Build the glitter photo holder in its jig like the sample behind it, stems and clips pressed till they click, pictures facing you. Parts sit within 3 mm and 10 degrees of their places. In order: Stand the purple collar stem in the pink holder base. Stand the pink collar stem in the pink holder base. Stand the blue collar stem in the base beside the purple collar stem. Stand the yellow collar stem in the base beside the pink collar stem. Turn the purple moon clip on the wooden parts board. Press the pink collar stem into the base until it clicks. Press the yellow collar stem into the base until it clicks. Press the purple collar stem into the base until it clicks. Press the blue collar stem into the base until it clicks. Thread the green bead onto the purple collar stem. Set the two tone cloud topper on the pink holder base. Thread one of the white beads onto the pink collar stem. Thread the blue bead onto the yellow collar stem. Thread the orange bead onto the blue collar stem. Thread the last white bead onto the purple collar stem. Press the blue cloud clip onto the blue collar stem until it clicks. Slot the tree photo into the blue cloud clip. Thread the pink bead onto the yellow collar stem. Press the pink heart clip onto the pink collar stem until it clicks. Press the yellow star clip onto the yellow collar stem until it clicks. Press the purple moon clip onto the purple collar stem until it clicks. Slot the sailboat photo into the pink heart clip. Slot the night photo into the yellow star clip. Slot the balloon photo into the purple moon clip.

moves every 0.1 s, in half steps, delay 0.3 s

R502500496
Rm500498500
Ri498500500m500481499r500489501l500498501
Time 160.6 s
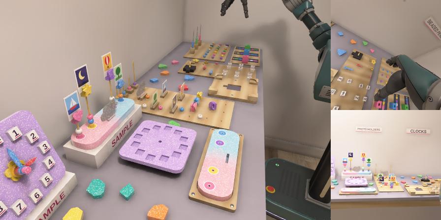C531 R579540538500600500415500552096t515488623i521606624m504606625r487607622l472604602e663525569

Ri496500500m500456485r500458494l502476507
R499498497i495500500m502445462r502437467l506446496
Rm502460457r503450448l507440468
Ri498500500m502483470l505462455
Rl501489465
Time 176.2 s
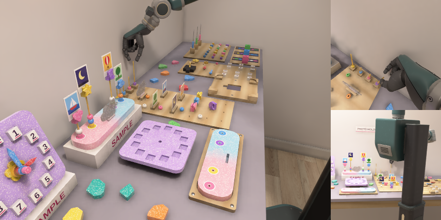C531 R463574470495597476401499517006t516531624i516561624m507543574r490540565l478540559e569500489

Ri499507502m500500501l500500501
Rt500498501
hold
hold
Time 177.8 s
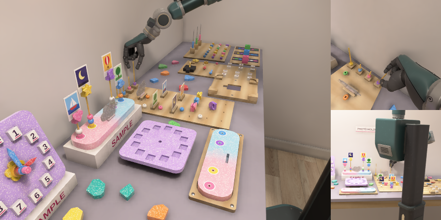C531 R463582471492597476402496517011t515528624i515565625m506543574r490540566l479539560e567503488

R504540497
R504524497
R503512495m500500501
R503502495
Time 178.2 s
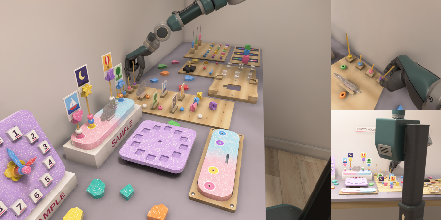C531 R463596471493597476401497517011t515528624i515565625m506544574r490540566l479539560e564509484

hold
R503496495500500500500
hold
hold
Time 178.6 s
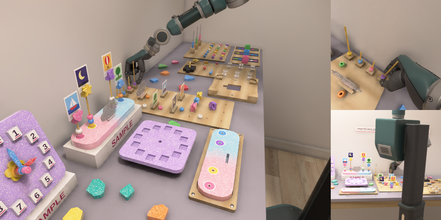C531 R463599471493597476401497517011t515528624i515565625m506544575r490540566l479539560e563511483

R503496495t500503500i500497500
Rt500505500i500495500
Rt500505500i500495500
Rt500505500i501494500
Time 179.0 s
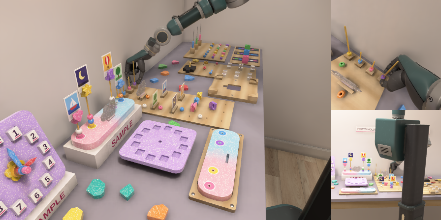C531 R463599471493597476402497517011t515528624i515565625m506543575r490540566l479539560e563511483

Rt500503500i501494500
Rt500499500i501494500
Rt500505498i500496498m500500499
Rt501510497i501493497m500500497r500500497l500500498
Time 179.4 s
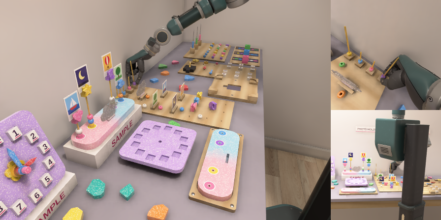C531 R463599471493597476402497517003t515533625i516559626m506543575r490540566l479539560e563511483

Rt501514496i501492496
Rt501511497m500500497r500500497l501500497
Rt501507498i501495499m500500497r500500497
Rt500504499m500500497r500500497l500500498
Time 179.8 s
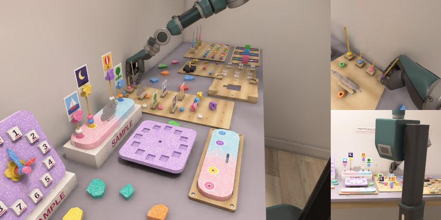C531 R463599471492597476402497517001t515534624i516557625m506544573r490540565l479540558e563511483

Rt500505499i501496499m500500497r500500497l500500498
Rt500508498i501494498m500500497r500500497l500500498
R503494495
R503486495i501494498m500500497r500501498l500501498
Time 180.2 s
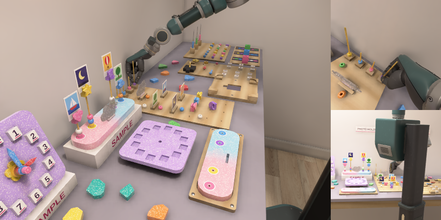C531 R463598471493597476402497517000t516537624i517553624m506544569r490540561l479540556e563511483

R503470495
R505452495t501508497i501492497m500500497r499501498l500501498
R512434486
R523424470
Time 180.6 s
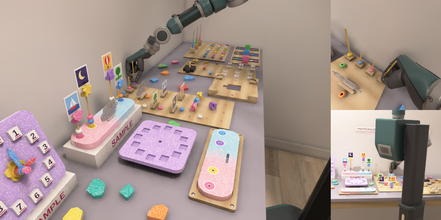C531 R463597471493597476401497517000t515538624i517553625m506544566r491541558l479540553e563510483

R541426446t501508498m500501499r500501499l500501499
R558438425
R566456411
R569468407
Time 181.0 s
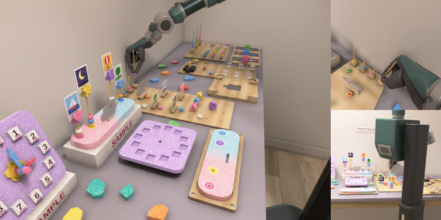C531 R465586468493597476401497517000t515538624i517553625m506544564r490541557l478541552e567503488

R571480404500500500500
R571486404
R571494404
R571496404498500502500
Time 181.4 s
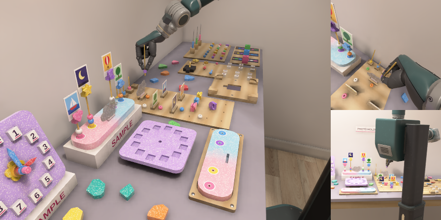C531 R479575449492597476402496517000t515538624i517553624m506545563r490542556l478542551e575498493

R571500404e489506494
R571502404
R569502405
R573508406
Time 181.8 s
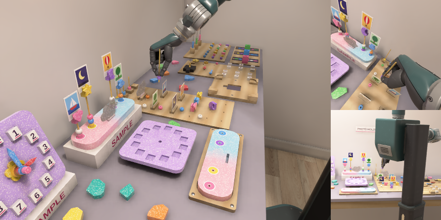C531 R494573430491597476402495517000t515538624i517553624m506545563r490542556l478542551e577498494

R571508406500500500500
R571510406
R570512404
R571516406e454556445
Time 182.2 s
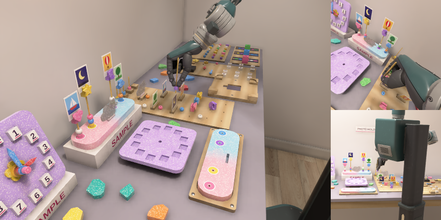C531 R508574410491597476402495517000t515538624i517553624m506545563r490542556l478542551e572502491

R569518409e452556435
R566516411500500502500e457560430
R556516425e468558435
R546514439e478548443
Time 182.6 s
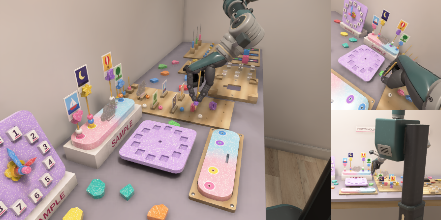C531 R523577391491597476402495517000t515538624i517553624m506545563r490542556l478542551e562514481

R535512455
R527512467
R518510476
R513508483
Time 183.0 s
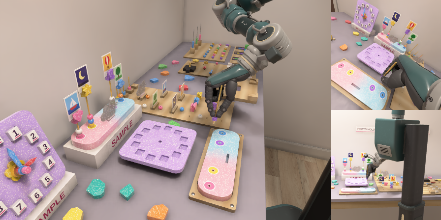C531 R533580376490597476402494518000t515538624i517553624m506545563r490542556l478542551e555526467

hold
hold
R502500500
hold
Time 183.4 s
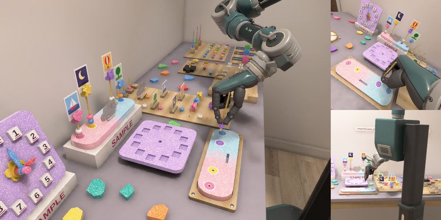C531 R536582372490597476402494518000t515538624i517553624m506545563r490542556l478542551e554530461

hold
hold
hold
R500500500
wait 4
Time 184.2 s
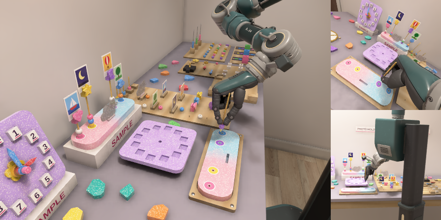C531 R536583372490597476402494517000t515538624i517553624m506545563r490542556l478542551e554531461

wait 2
R506518501
R511538504498500498500t502508497r500501500
R509546505e512508508
R505544503
R502530500
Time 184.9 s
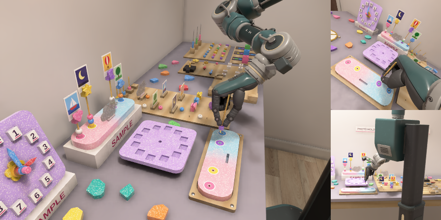C531 R537585372490597476402494517000t515538624i517553624m506545563r490542556l478542551e554531461

R502520498
R504510497
R504506499
R502504500
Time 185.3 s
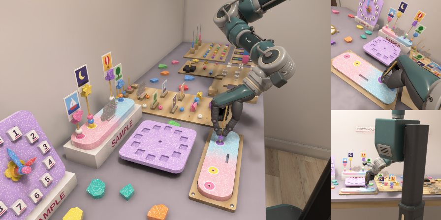C531 R537593373491596475402495518000t516538624i517553624m506545563r490543556l478542551e556533462

R502506500
R502506498
R502506498
hold
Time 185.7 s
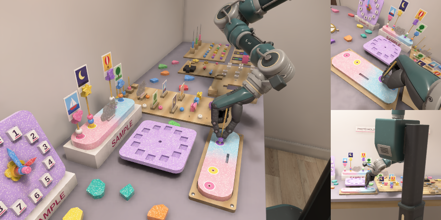C531 R538594373491596475402495518000t516538624i517553624m506545563r490543556l478542551e557534462

hold
hold
R502506500
R502512500
hold
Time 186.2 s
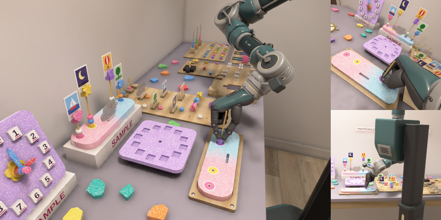C531 R537596373491596475402495517000t516538624i517553624m506545563r490543556l478542551e557535462

hold
Rt501506498i501494498
R504502497t500502499i500498499
R504500497t500499500i500501500
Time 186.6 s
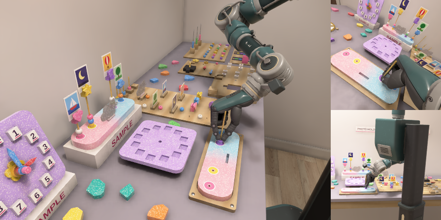C531 R537597373491596475402495518000t516538624i517553624m506545563r490543556l478542551e557535462

R502496500t500499500i500501500
R501490506t500498500i500502500
R497484517t500498500i499502500
R492478534502500500500t500494500i499507500m500500502r500499501l500499501e502466534
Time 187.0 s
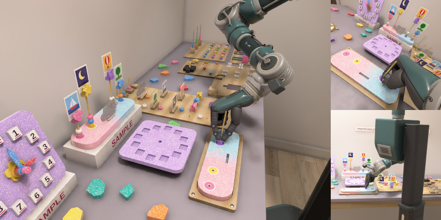C531 R537597373491596475402495518000t516537624i516554625m506545563r490543556l478542551e557535462

R485470551504500499500i499508501m500501504r500499504l500500503e507450550
R472466572504500499500t500495501i499507501m500498507l501498505e518436566
R464464585504500499500i499504501m500499504r500499507l500499503
R457466593504500499500m500498505r500499505l501498504
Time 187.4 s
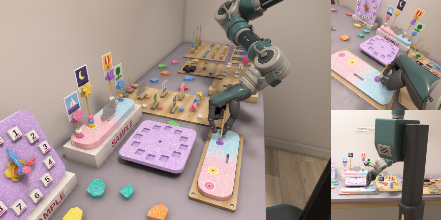C531 R536593378491597476402495517004t516533624i516558625m506545564r490542557l478541552e558532466

R453470591506500499500i500501500r500499505l501499504
R449472588m500499503r500500502l501499503
R444474587504500499500m500500502r500500501l500500502
R440476588506500499500
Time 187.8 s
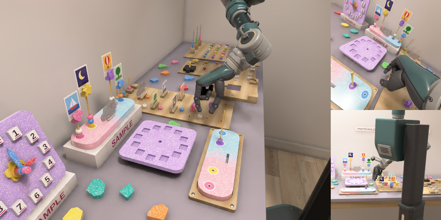C531 R527586397492597479402496517009t515529625i515564626m507543571r490541564l478539557e563518480

R438478584506500499500m500501501
R433480581506500499500m500501501
R431482579
R428484578504500499500
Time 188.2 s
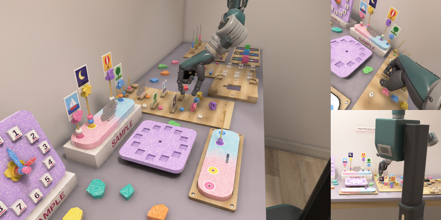C531 R515581415493598482402496517009t515529625i515564626m507543573r490540566l479539559e572505491

R426486574506500499500e501478504
R421490571506500499500e489490496
R416492567506500499500e484500493
R418496565e478506488
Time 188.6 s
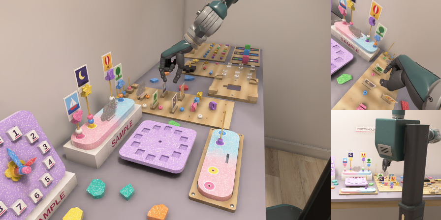C531 R500578432494599485401497517010t515529625i515564626m507543574r490540566l479539560e577499494

R415498560504500499500e468510481
R414506556506500501500e457514473
R415512549506500501500e449518466
R428516539e456518467
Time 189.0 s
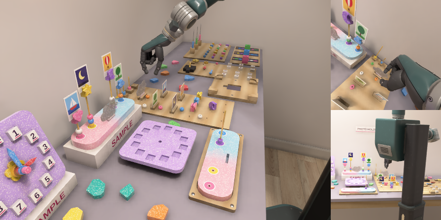C531 R482577447495599488401497516010t515529625i515564626m507543574r490540566l479539560e574498493

R444520526504500499500e455518465
R462524517
R477524508
R490522504502502502500
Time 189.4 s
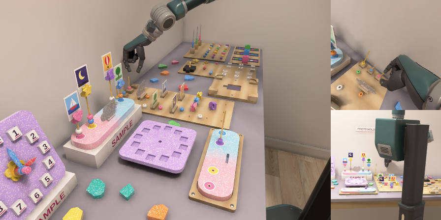C531 R464580457496600491401497516010t515529625i515564626m507543574r490540566l479539560e565501487

R498516500
R502508500
hold
hold
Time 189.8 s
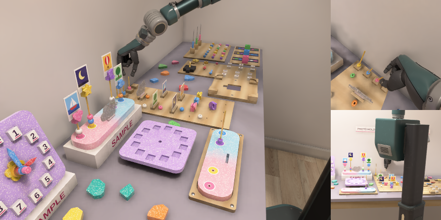C531 R459585459496600493401497517010t515529625i515564626m507543574r490540566l479539560e559504482

R504498497
hold
hold
R506496497
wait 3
